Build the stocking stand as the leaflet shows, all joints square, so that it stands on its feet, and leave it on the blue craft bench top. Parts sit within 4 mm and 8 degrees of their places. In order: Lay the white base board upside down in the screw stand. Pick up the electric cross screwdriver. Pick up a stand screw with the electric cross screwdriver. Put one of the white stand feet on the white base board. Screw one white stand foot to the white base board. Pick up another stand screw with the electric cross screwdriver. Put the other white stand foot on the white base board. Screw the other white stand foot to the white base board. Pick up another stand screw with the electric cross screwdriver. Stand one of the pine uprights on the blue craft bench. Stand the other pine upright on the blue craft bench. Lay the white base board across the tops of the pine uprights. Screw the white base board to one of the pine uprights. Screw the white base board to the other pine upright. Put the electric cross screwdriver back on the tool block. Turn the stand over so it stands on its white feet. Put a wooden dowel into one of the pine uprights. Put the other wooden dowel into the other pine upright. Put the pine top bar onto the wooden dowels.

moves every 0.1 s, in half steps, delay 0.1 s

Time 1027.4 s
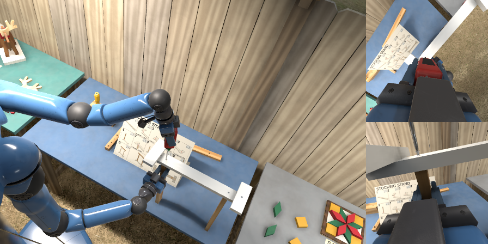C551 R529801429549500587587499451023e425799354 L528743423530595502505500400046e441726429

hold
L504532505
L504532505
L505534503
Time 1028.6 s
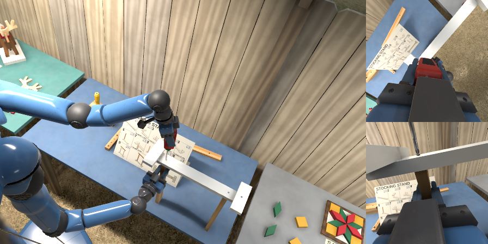C551 R529801429549500587587499451023e425799354 L528744424530595501506500400046e441726429

L505534503
hold
L505534503
hold
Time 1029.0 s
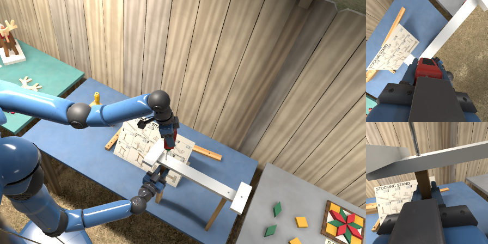C551 R529801429549500587587499451023e424799354 L528745424530595501506500400046e441727429

L505534503
hold
L503534502
L502536504
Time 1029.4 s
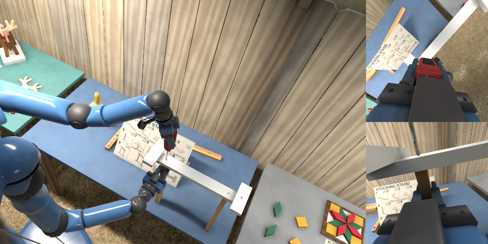C551 R530801428550500587587500450023e424799354 L528745423530595501507499400046e441727429

hold
hold
hold
hold
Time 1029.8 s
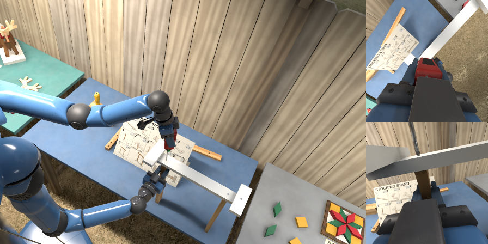C551 R529801428550500586586500450023e424799354 L528745423531595501507499400046e441727429

hold
hold
L502534504
hold
hold
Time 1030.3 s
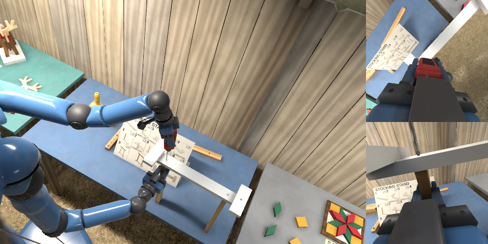C551 R529801428550500586586500450023e424799354 L528745423531595501507499400046e441727429

hold
L504536505
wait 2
L503532502
L502514501
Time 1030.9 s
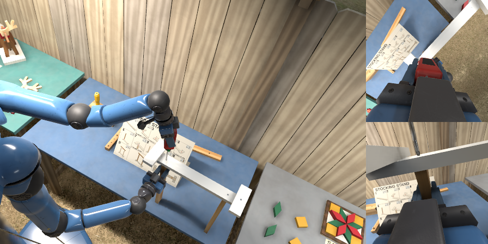C551 R529801428550500586586500450023e424799354 L528745423530595501507499400046e441727429

L499492502
L499474502
L497462501
L496466499
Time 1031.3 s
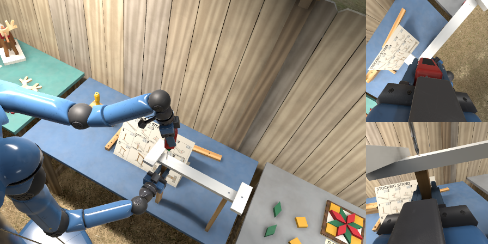C551 R530801429548500587587500452023e425799354 L529742424529596502505500400046e441724429

L496478499
L498488499
hold
L499498502
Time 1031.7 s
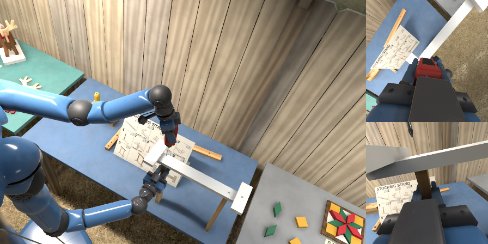C551 R530801429548500587587500452023e425799354 L528738423529596502505500400046e442721429

hold
hold
hold
R497500501500500500526
hold
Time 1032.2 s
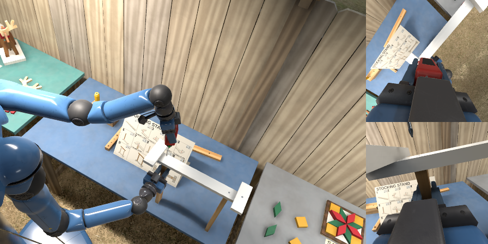C551 R530801429549500587587500451023e425799354 L528738423529596502505500400046e442721429

hold
hold
R498498499
hold
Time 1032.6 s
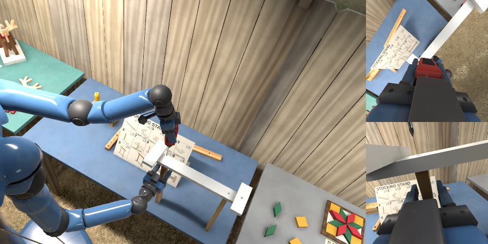C551 R529801429548500587587500452049e425799354 L528738424529596502505500400046e442722429

R499498497 L500496500
R496498492 L507484507497502498500
R491500484 L519476522492506494500
R483500472 L534490554484510492500
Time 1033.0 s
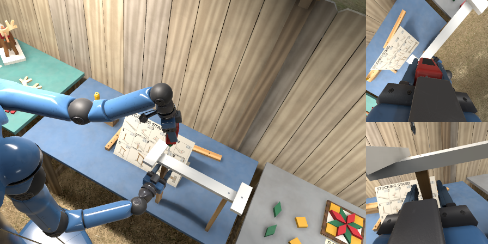C551 R529801427549500587587500451049e423799353 L530736426531595498503497400046e442719431

R474498460 L543514587479514488500
R473500455 L535526606482514488500
R476500457 L523532612486512488500
R481498468 L509538612489510488500
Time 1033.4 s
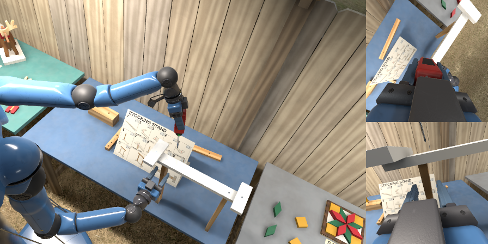C551 R523801418549500587587500451049e416799351 L538741447538591482492484402046e442716448

R486498478 L498542610493508488500
R493500488 L489544606497508491500
R498500496 L482544606498508492500
L474546606500506493500
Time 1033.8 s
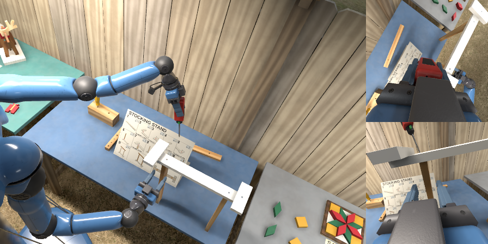C551 R522801415548500587587500452049e414799351 L537751471543587476484482403046e438723462

L468550604502506494500
L462552600503506495500
L456552598503506495500
L449552593505506496500
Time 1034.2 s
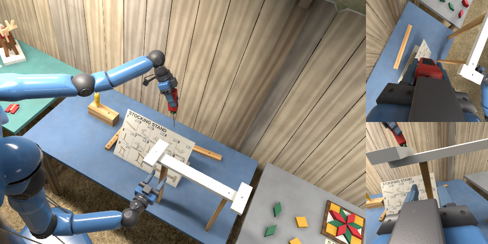C551 R522801415548500587587500452049e414799351 L529763493546586476479484404046e432731474

L444552590506506499500
L440554585506508499500
L435556582507508497500
L429558580507508500500
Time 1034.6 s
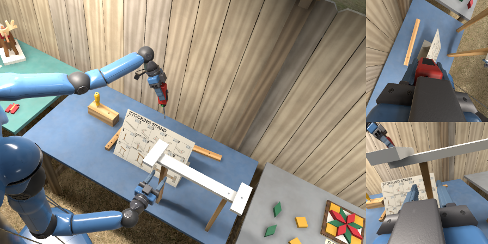C551 R522801415548500587587500452049e414799351 L516776513546586477473489404046e423740483

L427558576507508500500
L423556571507506500500
L418558565508506503500
L414558563509508504500
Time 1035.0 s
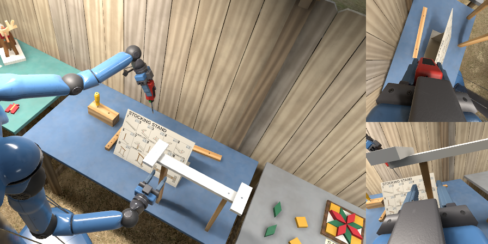C551 R522801415548500587587500452049e414799351 L499789529544588479468494405046e413750489

L410560558509510504500
L408558551508508506500
L405558547508508506500
L403558543507508507500
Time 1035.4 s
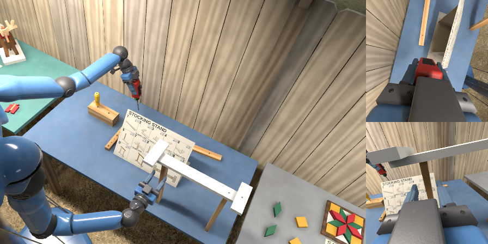C551 R522801415548500587587500452049e414799351 L479803541539590483462499408046e402760492

L399558538506508509500
L397556534506508509500
L396556529508508510500
L399554521507508512500
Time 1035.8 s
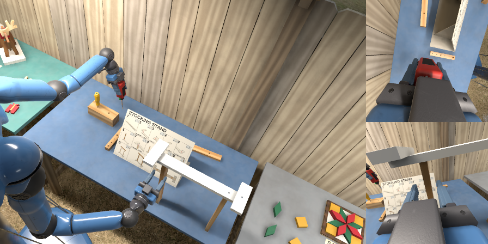C551 R522801415548500587587500452049e414799351 L456816549532593485456501410046e391768493

L408552518505508511500
L440548510503504507500
L473542504502502504500
L493530500
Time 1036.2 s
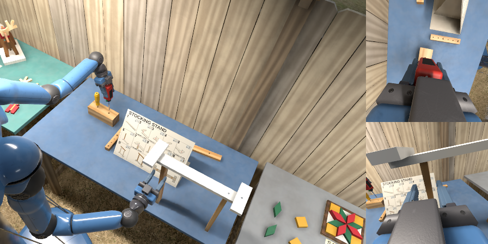C551 R521801415548500587587500452049e414799351 L442828552526595486453500412046e385773491

L500516500
L501506498
hold
hold
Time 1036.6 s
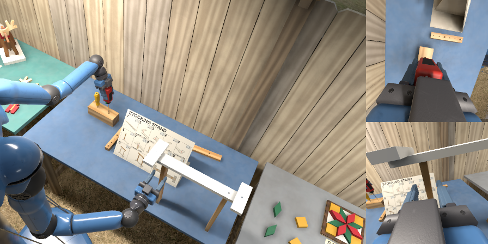C551 R522801415549500587587500451049e414799351 L442831552526596486452500412046e385773491

hold
L500496500
hold
R499500497
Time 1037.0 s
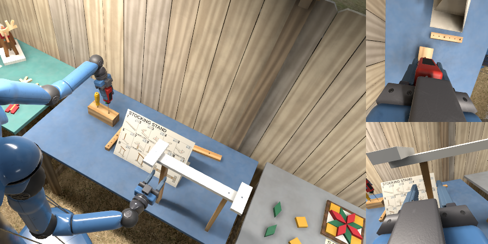C551 R522801415549500587587500451049e414799351 L442830552526596486453500412046e385773491

hold
R499498497
hold
hold
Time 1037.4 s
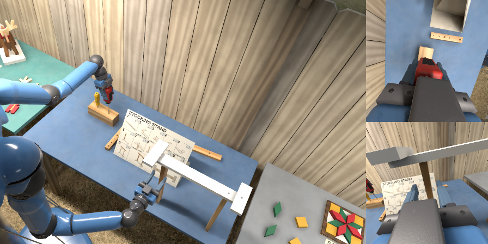C551 R522801415549500587587500451049e414799351 L442830552526596486453500412046e385773491

hold
hold
hold
hold
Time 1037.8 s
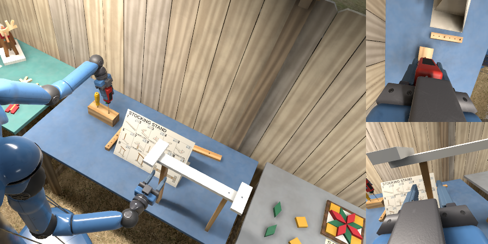C551 R522801415549500587587500451049e414799351 L442830552526596486453500412046e385773491

hold
hold
L500500500
L500504500
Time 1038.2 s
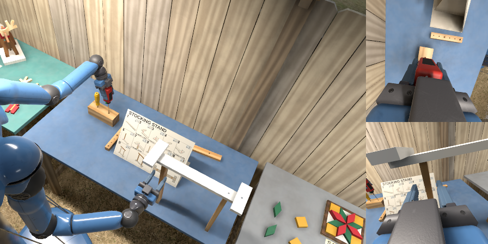C551 R522801415549500587587500451049e414799351 L442831552526596486453500412046e385773491

L500510500
L500516500499500502500
L500524500
L500532500
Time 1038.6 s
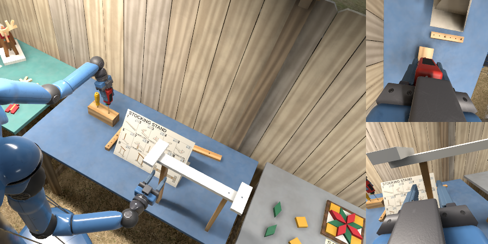C551 R522801415549500587587500451049e414799351 L443835552525596486452499412046e386772492

L498538499
R500500500 L498538499
L498532499
L498528499500500500500
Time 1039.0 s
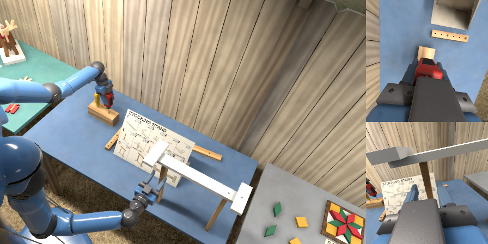C551 R522801415549500587587500451049e414799351 L443844552526596486452500412046e387770493

L498522499
L498516499
L500508500
L500502500
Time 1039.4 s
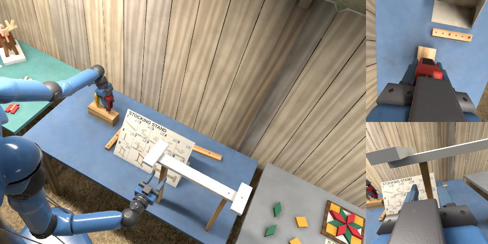C551 R522801415549500587587500451049e414799351 L443848552526596486452500412046e387769495

hold
hold
hold
hold
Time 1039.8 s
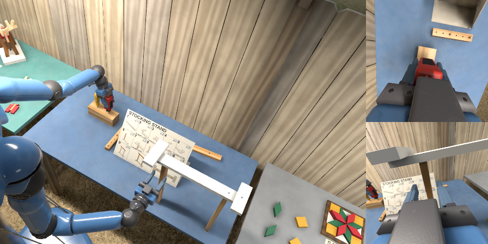C551 R522801415549500587587500451049e414799351 L443848552526596486452500412046e388768495

hold
hold
hold
hold
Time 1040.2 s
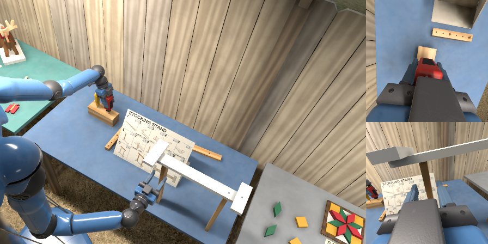C551 R522801415549500587587500451049e414799351 L443848552526596486452500412046e388768495

hold
hold
hold
hold
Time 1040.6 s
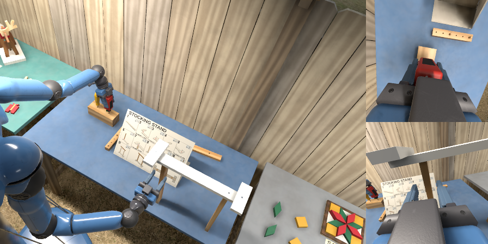C551 R522801415549500587587500451049e414799351 L443848552526596486452500412046e388768495

hold
hold
R503492485501498498500 L498498499500500500528
R507480471501498496500 L498500499
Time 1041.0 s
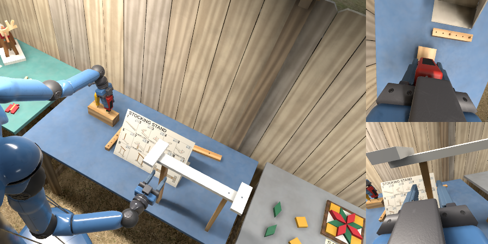C551 R522801414548500588588500452049e414799351 L442848552526596486452500412046e388768495

R516458455500494493500
R523436445498488492500
R531416458497480493500 L501490498
R536406483497472498500 L501480498
